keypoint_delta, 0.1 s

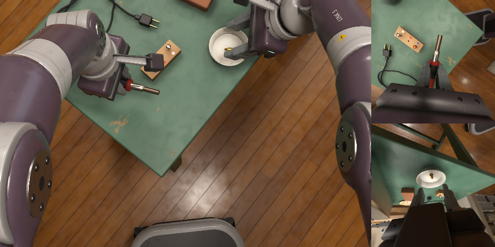R 96 762 284, -50 86 6, -10 1 -99, 48. L -116 739 194, 11 99 -1, -27 2 -96, 19. Camera 824, 0 99 16, 100 0 0

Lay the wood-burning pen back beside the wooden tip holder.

R509460500500501505499501493 L517532497485500522479501485
